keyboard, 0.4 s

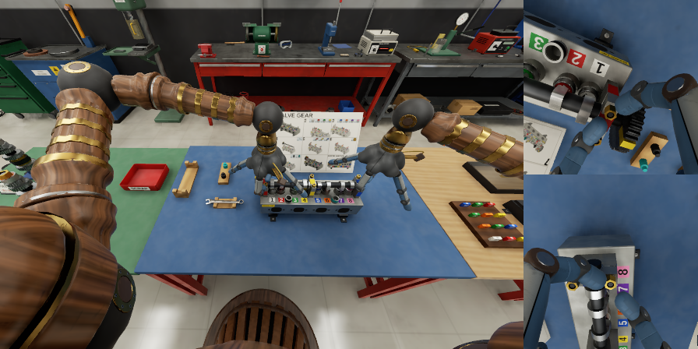R 382 516 407, 0 100 0, -74 0 -67, 21, tips 0 -21 163, 145 0 159, 0 21 163, -143 0 160. L 14 525 412, 0 100 0, -38 0 -93, 21, tips 0 20 163, 146 0 158, 0 -20 163, -146 0 158. Base. Head 10 48. Camera 690, 0 75 66, 100 0 0

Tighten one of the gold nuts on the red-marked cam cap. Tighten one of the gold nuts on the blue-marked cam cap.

R> f8 e7 x1 L> x1
